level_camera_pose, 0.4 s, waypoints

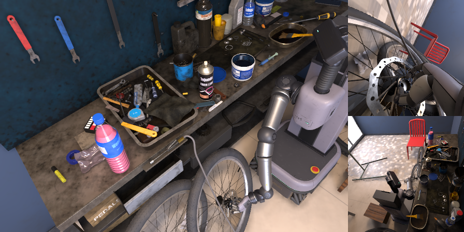R 166 1398 584, -76 49 42, -49 0 -87, 17, tips 15 19 91, 14 59 92, 5 38 52, -9 37 47. Camera 1683, -7 74 66, 100 10 0
R541850396424549542451500413017t500500500i500500500m500500500r500500500

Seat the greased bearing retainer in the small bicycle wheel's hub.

R541850396424549542451500413002t499508497i502488495m500500501
